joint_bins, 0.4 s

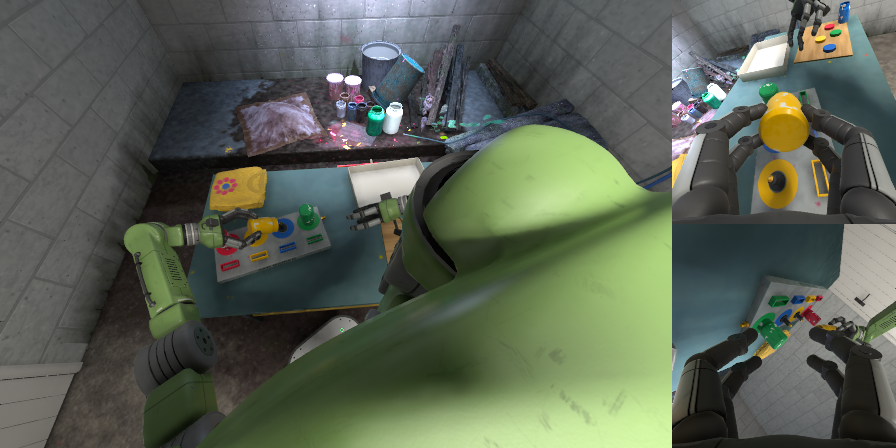R joints 65 -43 92 33 111 -143 -98, 352 -325 152, 52 70 -49, -33 69 64, 57, tips 19 -36 146, 18 36 146, -18 36 146, -18 -36 146. L joints -2 1 57 33 106 -123 20, 507 -38 186, -18 -87 -45, -89 34 -29, 35, tips 19 25 146, 18 -26 146, -18 -26 146, -18 26 146. Torso joints 790. Base. Head -37 60. Camera 86 -41 800, 39 -30 -87, -60 -80 0

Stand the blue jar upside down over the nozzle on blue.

172 124 124 157 91 131 115 115 128 128 128 128 128 128 128 128 128 128 128 128 119 133 135 133 92 127 142 40 128 128 128 128 128 128 128 128 128 128 128 128 128 128 128 128 128 128
